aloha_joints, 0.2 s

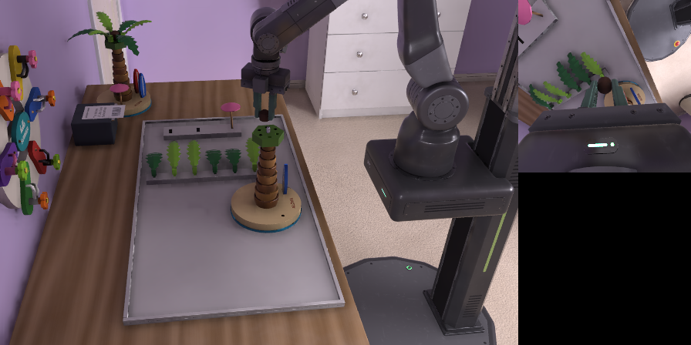R joints 6 27 102 0 52 -68, 450 -109 176, 0 0 -100, -88 47 0, 25. Torso joints 436. Base. Camera 625 1091 838, -11 -81 -57, -99 12 2
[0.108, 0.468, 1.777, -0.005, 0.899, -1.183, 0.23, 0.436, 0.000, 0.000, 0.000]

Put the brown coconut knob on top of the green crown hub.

[0.047, 0.425, 1.767, -0.006, 0.951, -1.475, 0.01, 0.436, 0.000, 0.000, 0.000]
